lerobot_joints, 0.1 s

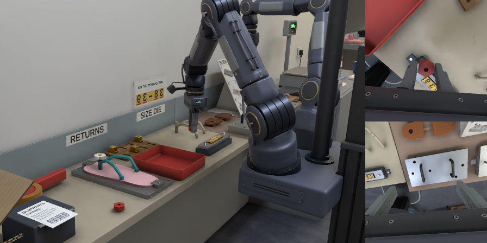R joints 18 13 13 79 -23 87 -5, 443 -365 1102, 0 0 -100, 0 -100 0, 110. L joints -28 38 -3 103 -21 50 91, 428 43 900, 0 0 -100, 76 -64 0, 31. Torso joints 490. Camera -426 1311 1351, 56 -78 -27, -81 -59 4
{"right_j1.pos": 18.4, "right_j2.pos": 12.7, "right_j3.pos": 13.0, "right_j4.pos": 78.7, "right_j5.pos": -22.9, "right_j6.pos": 87.0, "right_j7.pos": -4.9, "right_grip.pos": 100, "left_j1.pos": -28.1, "left_j2.pos": 38.2, "left_j3.pos": -3.2, "left_j4.pos": 102.7, "left_j5.pos": -21.2, "left_j6.pos": 49.8, "left_j7.pos": 90.5, "left_grip.pos": 28, "t1.pos": 489.7}

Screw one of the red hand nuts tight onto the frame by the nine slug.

{"right_j1.pos": 18.4, "right_j2.pos": 12.7, "right_j3.pos": 13.0, "right_j4.pos": 78.7, "right_j5.pos": -22.8, "right_j6.pos": 87.0, "right_j7.pos": -4.9, "right_grip.pos": 100, "left_j1.pos": -36.7, "left_j2.pos": 38.4, "left_j3.pos": -9.5, "left_j4.pos": 107.4, "left_j5.pos": -16.2, "left_j6.pos": 45.5, "left_j7.pos": 115.9, "left_grip.pos": 0, "t1.pos": 489.7}
